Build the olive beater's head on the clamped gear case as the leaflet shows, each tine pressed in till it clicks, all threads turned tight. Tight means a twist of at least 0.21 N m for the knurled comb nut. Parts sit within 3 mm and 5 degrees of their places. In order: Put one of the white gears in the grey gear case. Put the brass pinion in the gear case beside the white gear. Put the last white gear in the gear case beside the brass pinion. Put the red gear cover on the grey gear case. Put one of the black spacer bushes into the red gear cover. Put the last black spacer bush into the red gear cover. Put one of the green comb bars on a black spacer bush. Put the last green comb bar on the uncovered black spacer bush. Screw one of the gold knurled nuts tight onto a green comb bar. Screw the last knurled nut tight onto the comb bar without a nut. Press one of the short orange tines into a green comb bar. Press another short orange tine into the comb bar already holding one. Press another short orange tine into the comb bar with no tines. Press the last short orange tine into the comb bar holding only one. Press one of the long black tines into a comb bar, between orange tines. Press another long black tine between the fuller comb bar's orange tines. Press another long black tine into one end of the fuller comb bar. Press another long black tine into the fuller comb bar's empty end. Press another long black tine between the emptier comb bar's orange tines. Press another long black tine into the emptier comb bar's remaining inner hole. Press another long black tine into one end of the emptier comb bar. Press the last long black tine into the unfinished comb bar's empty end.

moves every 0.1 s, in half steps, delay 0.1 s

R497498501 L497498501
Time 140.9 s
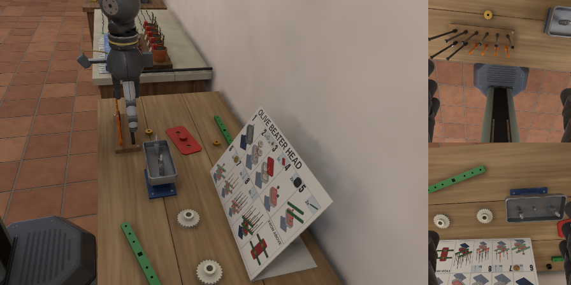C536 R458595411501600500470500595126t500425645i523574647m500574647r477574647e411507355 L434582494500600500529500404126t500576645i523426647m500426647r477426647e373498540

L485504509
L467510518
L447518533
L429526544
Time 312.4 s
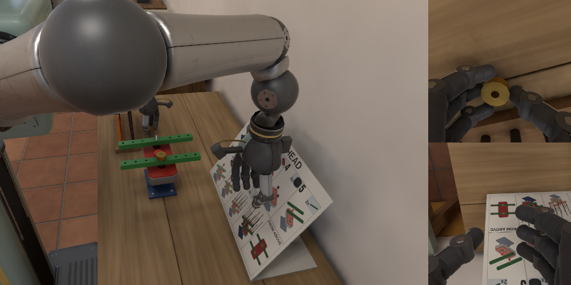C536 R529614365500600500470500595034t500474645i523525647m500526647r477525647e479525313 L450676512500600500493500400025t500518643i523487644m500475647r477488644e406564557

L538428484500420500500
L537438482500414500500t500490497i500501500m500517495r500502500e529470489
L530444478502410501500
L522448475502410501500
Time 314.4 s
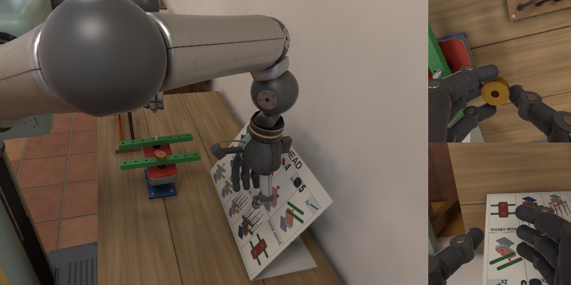C536 R529613365500600500470500595034t500474645i523525647m500526647r477525647e479525313 L463628475500600501485499599024t500518644i523490644m500476648r477491644e434528535

L513492438498410499500e544500457
L514500440498416499500e546506453
L513514444500424500500e547514456
L508526458500438500500
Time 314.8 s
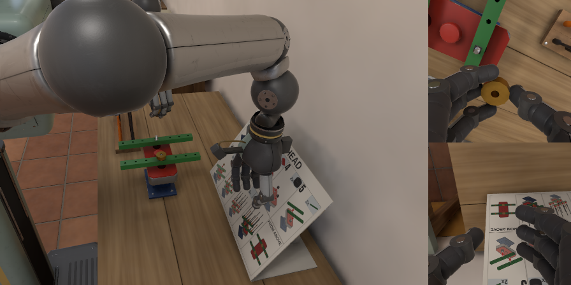C536 R529614365500600500470500595034t500474645i523525647m500526647r477525647e479525313 L465627463499600500433500575024t500518644i523490644m500476648r477491644e441528527

L503532475498454499500
L501528489499470497500
L498514499501486498500
hold
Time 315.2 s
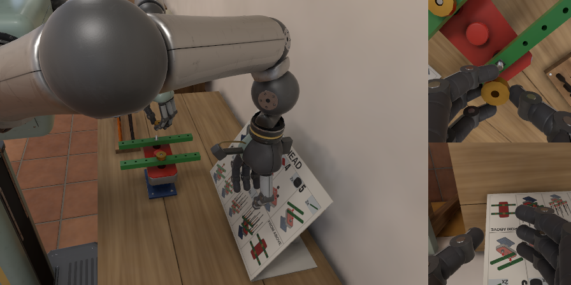C536 R529614365500600500470500595034t500474645i523525647m500526647r477525647e479525313 L467634456500600500411500546024t500518644i523490644m500476648r477491644e448533522

Lt500490497m500520493
hold
hold
hold
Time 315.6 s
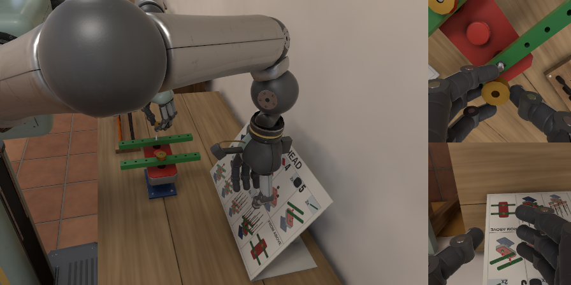C536 R529614365500600500470500595034t500474645i523525647m500526647r477525647e479525313 L467634457500600500410500544024t500518644i523490644m500476648r477491644e448533522

L497498503
hold
hold
L494500499499488497500
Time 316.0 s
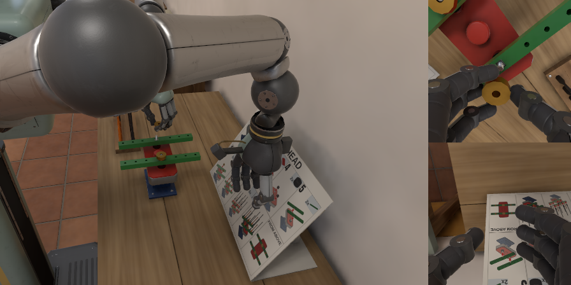C536 R529614365500600500470500595034t500474645i523525647m500526647r477525647e479525313 L467634457500600500410500545024t500519645i523490644m500476647r477491644e448533522

L489502495500478496500
L488506492500472496500
L489510491499470493500
L490516493500476496500
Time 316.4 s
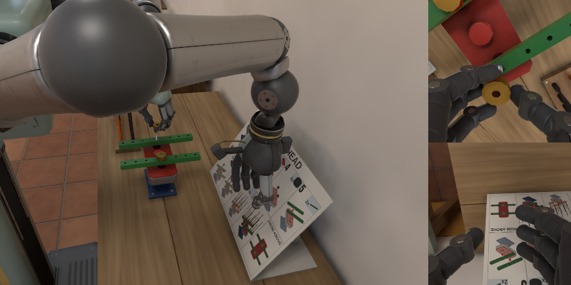C536 R529614365500600500470500595034t500474645i523525647m500526647r477525647e479525313 L466635455503600500404503529024t500519645i523490644m500476647r477491644e449535521

L490522498499486497500
L496518500499494497500e505508494
L497512501
L497512501500500500500
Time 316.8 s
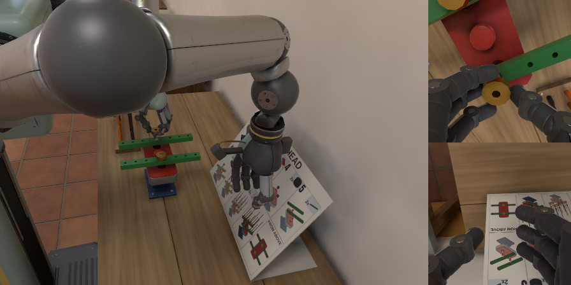C536 R529614365500600500470500595034t500474645i523525647m500526647r477525647e479525313 L465639454505600500402505520024t500519645i523490644m500476647r477491644e450537520

L497514501
L497512501
L497510501
hold
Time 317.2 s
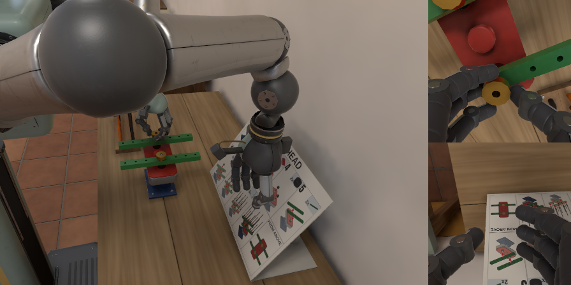C536 R529614365500600500470500595034t500474645i523525647m500526647r477525647e479525313 L465642454505600500402504520024t500519645i523490644m500476647r477491644e451539520

Lt500491497i500499500m500518494r500499500
Lt500490497i500500501m500519494r500501500
Lt500494498i500498501m500516495r500498501
L497500503500508500500t500492498i500499501m500517495r500499501
L497500503502546501500t500491497
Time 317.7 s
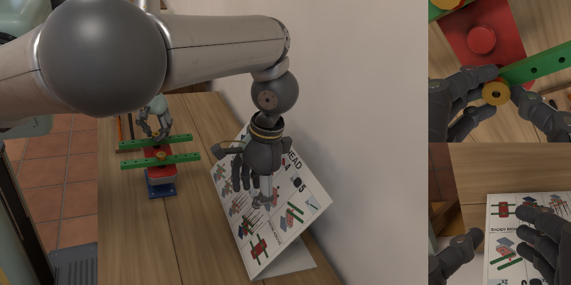C536 R529614365500600500470500595034t500474645i523525647m500526647r477525647e479525313 L465643454505600500402505520024t500519645i523489645m500477647r477491644e452539520

L498500504504588502500t500489496i500501499m500518494r500501499
L500500504505608504500r500501499e501486494
L501500503505614504500
L499500502503614503500t500490497e500484491
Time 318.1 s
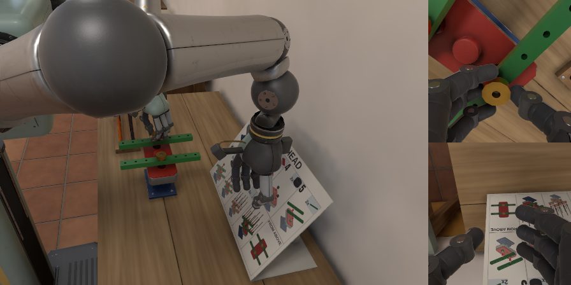C536 R529614365500600500470500595034t500474645i523525647m500526647r477525647e479525313 L465643455503600500426502568024t500519645i523490644m500476647r477491644e451538519

L500498500501612503500
L500498500501612503500
L500498500501612503500e501484489
L498498499501614503500
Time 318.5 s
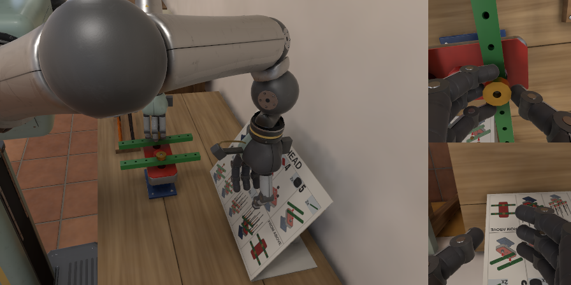C536 R529614365500600500470500595034t500474645i523525647m500526647r477525647e479525313 L466643455501600500502500600024t500519645i523490644m500477647r477491644e451535518

L498498499500614500500
L497498501500610500500e500484491
L497498501500612500500
L498498499500612500500e499482488
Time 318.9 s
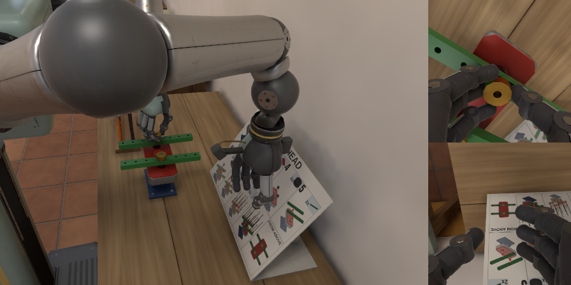C536 R529614365500600500470500595034t500474645i523525647m500526647r477525647e479525313 L466643455500600500576500565024t500520645i523490644m500478647r477491644e451531516

L498500499500612500500
L496498498500612500500e499484488
L496498498499614502500
L496498500499612502500e499482488
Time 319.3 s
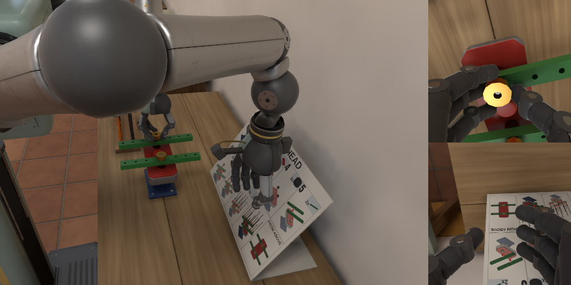C536 R529614365500600500470500595034t500474645i523525647m500526647r477525647e479525313 L466643454500600500599500486023t500520645i523490644m500478647r477491644e451527513

L496498500498612499500
L496500500498612499500
L496498500500612500500e499482484
L495498502500612500500
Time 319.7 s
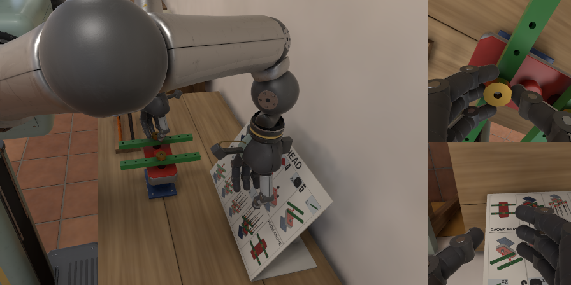C536 R529614365500600500470500595034t500474645i523525647m500526647r477525647e479525313 L466643454500600500547500412023t500520645i523490644m500479647r477491644e450523510

L495498502500614500500
L495498502500612500500e497482483
L495498502500610500500
L496498505500612500500t500488496m500515496
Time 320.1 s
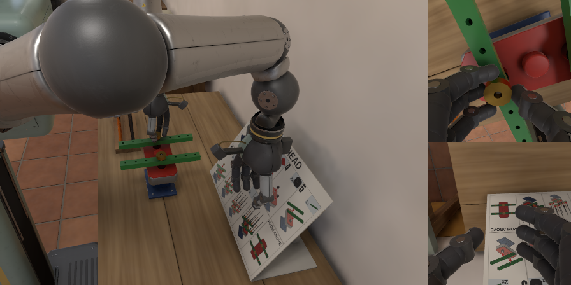C536 R529614365500600500470500595034t500474645i523525647m500526647r477525647e479525313 L466643454500600500475500403023t500520645i523490644m500479647r477491644e450520507

L496498505498612499500e496482485
L497498503498612499500
L498498504500606500500
L498498504500566500500
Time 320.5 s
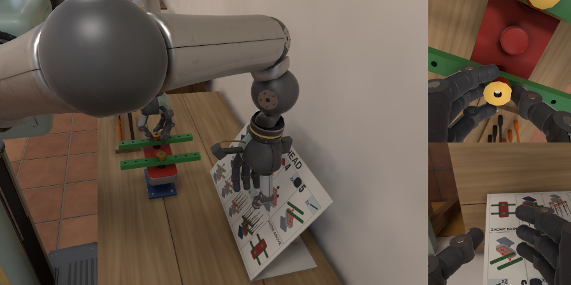C536 R529614365500600500470500595034t500474645i523525647m500526647r477525647e479524313 L465643454500600500411500454023t500519645i523490644m500478647r477491644e449516503

Lt500491497i500499501m500514496r500499501
hold
L499498502500500500500t500492497
Li500499500m500513496r500499500
Lt500494498m500509497
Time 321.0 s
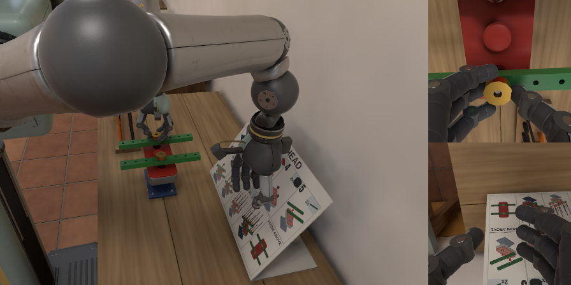C536 R529614365500600500470500595034t500474645i523525647m500526647r477525647e479524313 L465643454500600500402500482023t500519646i523489645m500478647r477490645e449515502

L499500502500496500500t500498499m500503499
L499500502500494500500t500499500m500499500
L499498502500490500500t500500499
L499498502500480500500t500500499i500499500m500499500r500499500
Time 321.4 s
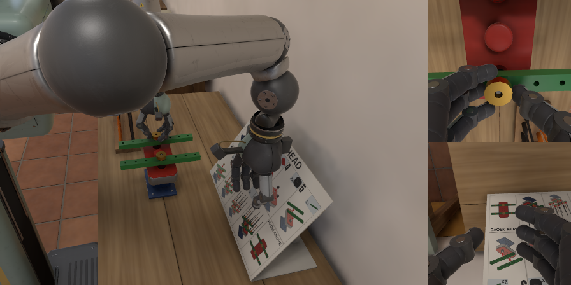C536 R529614365500600500470500595034t500474645i523525647m500526647r477525647e479524313 L465643454500600500402500480025t500521646i523488645m500478647r477489645e449515502

L499500502500442500500t500501500i500498500m500499500r500498500e501508507
L497500501500404500500t500502500i500496500m500496500r500496500
L498498499501386498500t500505500i500491501m500494500r500490501
L499498502501382498500t500506499i500490501r500489501e505518518
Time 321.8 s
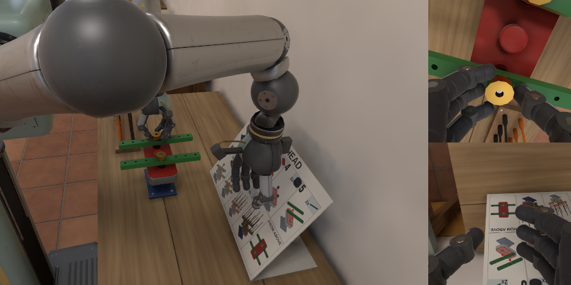C536 R529614365500600500470500595034t500474645i523525647m500526647r477525647e479525313 L465643454499600500419500441029t500523646i523487645m500476647r477488645e449517504

L497500501500380500500t500504499i500491501m500498499r500490501
L497500501500380500500t500501499i500494501m500501499r500494501
L497500503500380500500m500503500e502518514
L497498501501380498500m500502500
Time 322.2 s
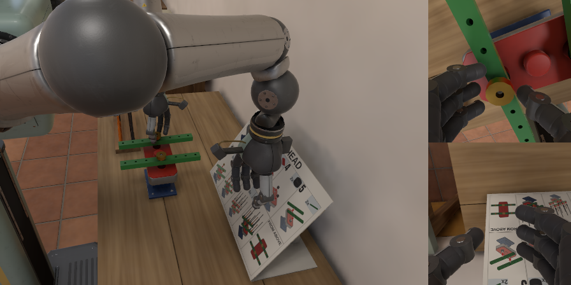C536 R529614365500600500470500595034t500474645i523525647m500526647r477525647e479525313 L466643454499600500494500400037t500528645i523477646m500472647r477477646e450521508

L496498500501382498500m500502500
L496500500500382500500
L497500501500380500500e503518512
L499498502500382500500
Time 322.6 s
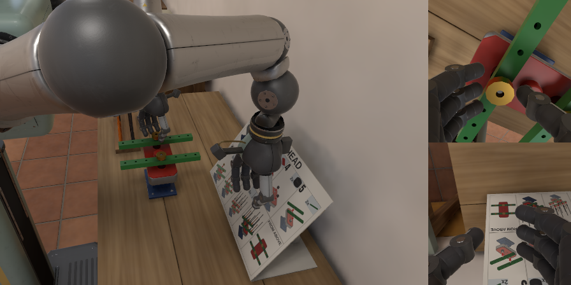C536 R529614365500600500470500595034t500474645i523525647m500526647r477525647e479525313 L466643454500600500581500441035t500527645i523476646m500475647r477476646e451526512

L497498501500380500500
L497500501500382500500e503518508
L497500501502380501500
L497500501500380500500
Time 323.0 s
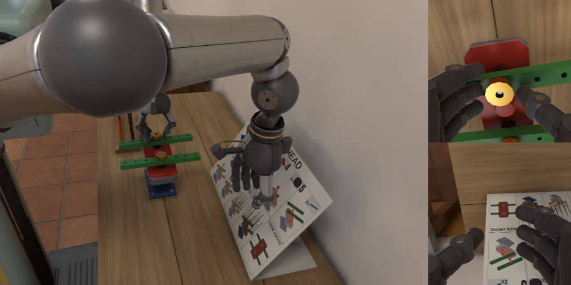C536 R529614365500600500470500595034t500474645i523525647m500526647r477525647e479525313 L466643454500600499599500516035t500527645i523476646m500475647r477476646e451529514

L497498501501382498500e503518508
L497498503503382499500
L497498501500382500500e502514505
L497500501500382500500
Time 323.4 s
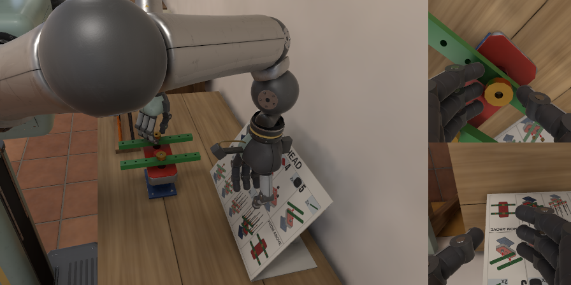C536 R529614365500600500470500595034t500474645i523525647m500526647r477525647e479525313 L466643454500600500539499592035t500527645i523476646m500475647r477476646e452533516

L497500501500380500500
L497500501501380498500e503518508
L497498501501382498500
L497498501500382500500
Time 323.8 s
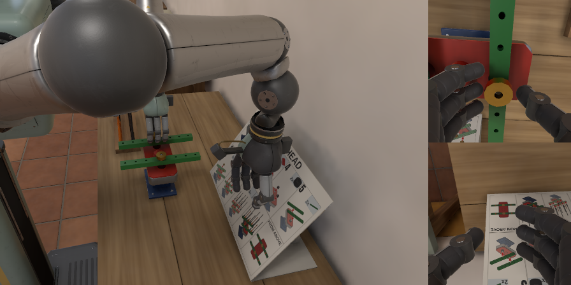C536 R529614365500600500470500595034t500474645i523525647m500526647r477525647e479525313 L466643454500600500463500593035t500527645i523476646m500475647r477476646e452536518

L497500501500380500500e501516507
L497500501500388500500
L497498501500432500500
L497498501500476500500
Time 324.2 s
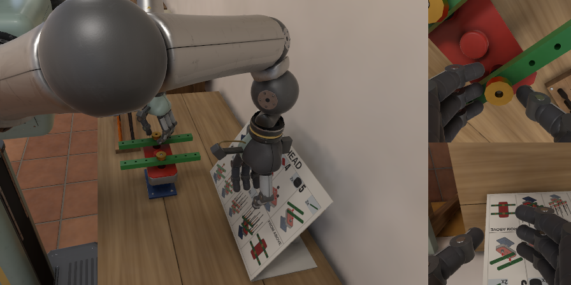C536 R529614365500600500470500595034t500474645i523525647m500526647r477525647e479525313 L466643454500600500405500531035t500527645i523476646m500475647r477476646e452540519

hold
hold
L497500501500502500500t500499500i500501500m500502500r500501500
L497500501500506500500t500495500i500504500m500505500r500504500
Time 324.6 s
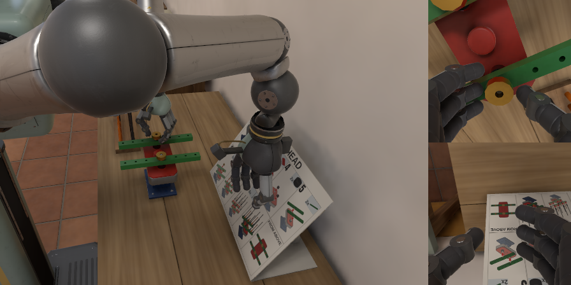C536 R529614365500600500470500595034t500474645i523525647m500526647r477525647e479525313 L466643454499600500402499521035t500527645i523476646m500475647r477476646e452540519

L497498501500510500500t500492500m500505500
L497498501501520498500t500496500i500504500m500505500r500504500
L497498501500558500500t500496500i500504500m500501500r500504500
L497498501498596499500t500501500i500504500r500504500e497484497
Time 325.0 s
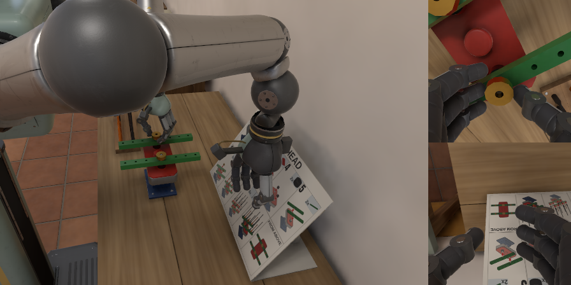C536 R529614365500600500470500595034t500474645i523525647m500526647r477525647e479525313 L466643454500600501406500534027t500523645i523479646m500478647r477480646e452540519

L497500501498616499500i500504500r500504500
L497500501500618500500t500497499i500500499m500503499r500500499
L497500501500620500500t500491497i500502499m500506498r500502499e498482495
L497498501500620500500t500486496i500504499m500509498r500504499
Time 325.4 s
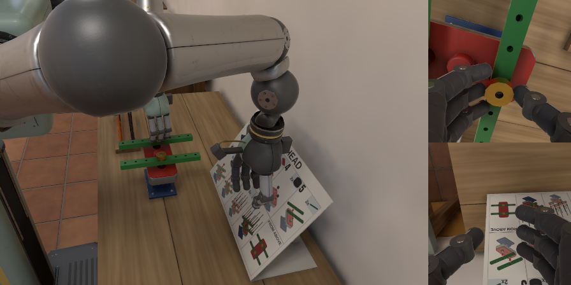C536 R529614365500600500470500595034t500474645i523525647m500526647r477525647e479524313 L466643454500600500464500593027t500523645i523483646m500478647r477483646e452537518

L497498501500620500500t500486496i500504499r500504499
L497498501499618502500e498482490
L498498499499618502500i500503499m500510497r500503499
L496498498500620500500m500511497
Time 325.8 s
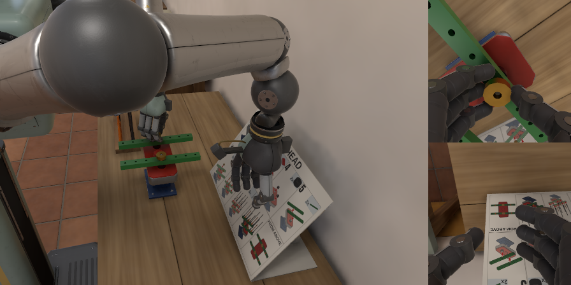C536 R529614365500600500470500595034t500474645i523525647m500526647r477525647e479525313 L466643455500600500551500586023t500519644i523486645m500478647r477486645e451533516

L496498498498618499500m500512497e498484490
L496498500498620499500
L494498499500620500500t500489496
L494498499500618500500r500501500e499482482
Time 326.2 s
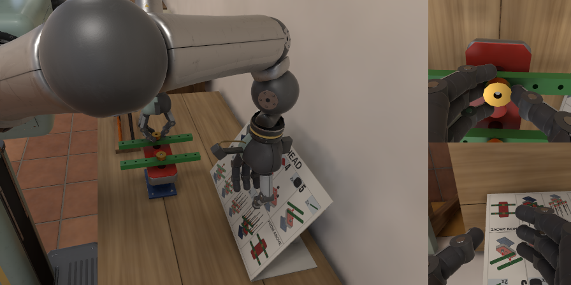C536 R529614365500600500470500595034t500474645i523525647m500526647r477525647e479525313 L466643454501600500600499504023t500519645i523488644m500479647r477488644e451528514

L496500500500620500500
L495498502500618500500
L495498502500620500500e497482488
L494500504500620500500
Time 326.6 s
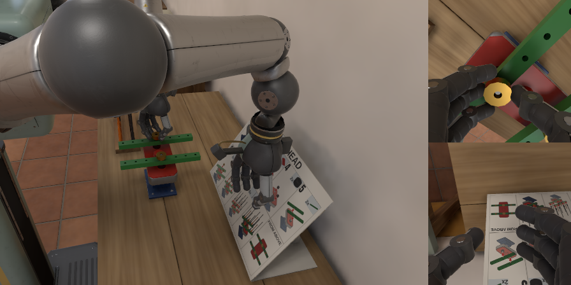C536 R529614365500600500470500595034t500474645i523525647m500526647r477525647e479525313 L466643454500600500573500432023t500519645i523488644m500479647r477489644e451525512

L494498504500618500500
L496498505500620500500e499480484
L496500505500620500500
L496500505500620500500
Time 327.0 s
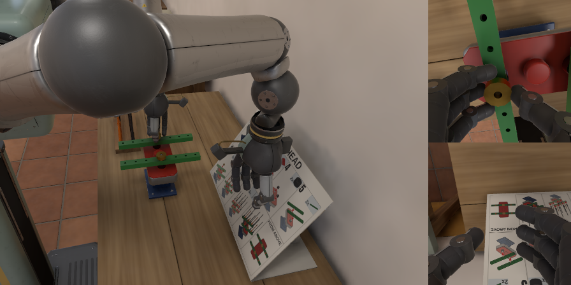C536 R529613365500600500470500595034t500474645i523525647m500526647r477525647e479525313 L466643454500600500493500400023t500519645i523488644m500479647r477489644e450521508

L497498505500620500500e495482482
L497498505500618500500
L498498504500620500500
L500498504500610500500e498482481
